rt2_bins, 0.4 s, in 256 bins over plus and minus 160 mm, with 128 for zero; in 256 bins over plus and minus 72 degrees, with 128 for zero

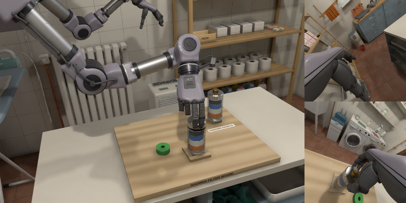R 504 -354 158, 1 -1 -100, -30 -96 0, 51, tips 14 12 124, 23 79 125, 5 78 125, -12 43 55, -28 40 51. L 593 424 295, 0 0 -100, -100 0 0, 96, tips 15 12 123, 26 -105 124, 5 -106 125, -16 -106 122, -40 -102 103. Base. Camera 212 -986 593, 21 86 -47, 96 -28 -8

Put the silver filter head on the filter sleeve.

0 127 127 128 128 128 142 111 127 118 129 128 133 128 128 133 128 128 128 128 128 128 128 128 128 128 128 128 128 0 128 128 128 128 128 128 128 128 128 128 128 128 128 128 128 128 128 128
